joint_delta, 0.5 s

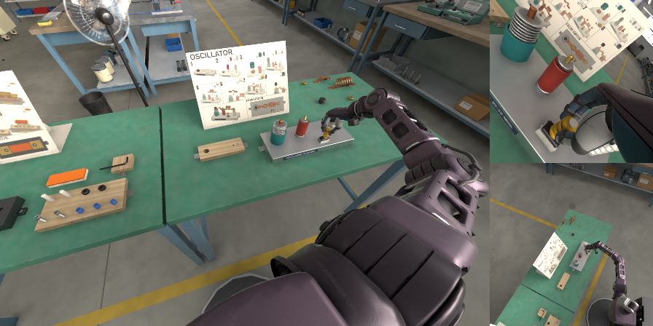R joints -15 71 25 70 90 -59 -32, 392 -592 927, 2 2 -100, 100 -1 2, 14, tips 15 25 104, 22 51 105, 8 52 105, -9 36 47, -19 35 42. Torso joints 686. Base. Head -32 52. Camera 114 -46 1400, 52 -32 -79, -53 -85 0

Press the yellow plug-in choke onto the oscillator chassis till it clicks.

R470529596533498422561537t499478499i503522500m500523500r500499503l501499503 B500500500
